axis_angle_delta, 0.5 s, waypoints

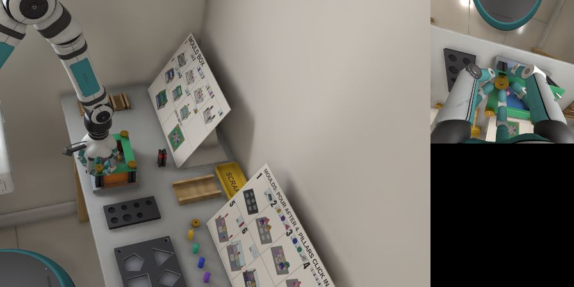R 412 56 107, 0 0 -100, 65 76 0, 35, tips 0 -25 146, 25 -8 146, 16 21 147, -15 21 146, -24 -8 146. Base. Camera 204 -952 1335, 36 60 -72, 92 -36 15

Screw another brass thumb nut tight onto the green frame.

position: 0.0 0.0 -0.1; rotation: 0.00 0.00 1.00 59.3; gripper: 3.5; thumb: 0.0 -0.1 0.0; index: 0.1 -0.1 0.0; middle: 0.1 0.0 0.0; ring: 0.0 0.0 0.0; little: 0.0 0.0 0.0
base: 0.0 0.0 0.0
